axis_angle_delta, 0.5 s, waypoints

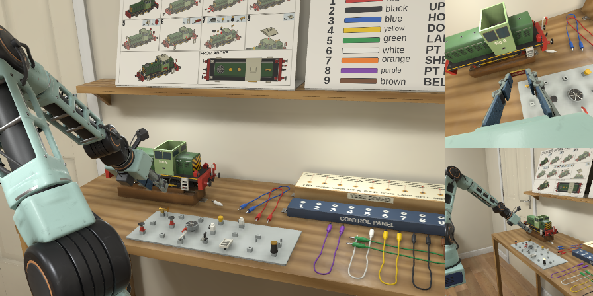R 628 242 901, 74 0 -68, 0 -100 -1, 37. Base. Camera -379 -390 1376, 88 37 -31, 37 -93 -5

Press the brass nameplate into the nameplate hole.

position: 4.0 2.0 1.1; rotation: -0.02 -1.00 -0.02 19.6; gripper: 2.8
base: 0.0 0.0 0.0
